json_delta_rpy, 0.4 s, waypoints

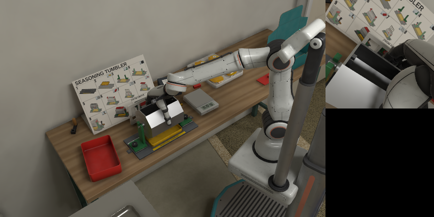R 551 250 148, 0 1 -100, 97 -23 0, 136, tips 22 -17 174, 30 152 174, 6 150 178, -18 151 173, -40 148 145. Base. Camera -299 1076 1218, 53 -53 -66, -75 -66 -7

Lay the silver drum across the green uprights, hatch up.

{"arm": {"position": {"x": 0.4, "y": -0.3, "z": -1.9}, "rotation": {"roll": 0.0, "pitch": -0.1, "yaw": 0.1}, "thumb": {"thumb_x": 0.0, "thumb_y": -1.8, "thumb_z": -0.2}, "index": {"index_x": 0.0, "index_y": 1.5, "index_z": -0.5}, "middle": {"middle_x": -0.2, "middle_y": 1.6, "middle_z": -0.4}, "ring": {"ring_x": -0.2, "ring_y": 1.7, "ring_z": -0.4}, "little": {"little_x": 0.0, "little_y": 1.5, "little_z": -0.5}}}
